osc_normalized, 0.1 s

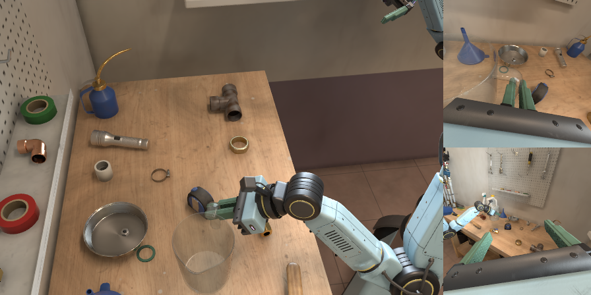R 385 -75 359, 28 96 -7, 90 -24 35, 110. L 396 550 144, 78 39 -49, 44 -90 0, 9. Camera 46 948 913, 43 -53 -73, -78 -62 -1

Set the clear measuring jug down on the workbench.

[0.000, 0.000, 0.000, 0.000, 0.000, 0.000, -1.00, 0.001, 0.000, -0.070, 0.000, 0.000, 0.000, 0.99]
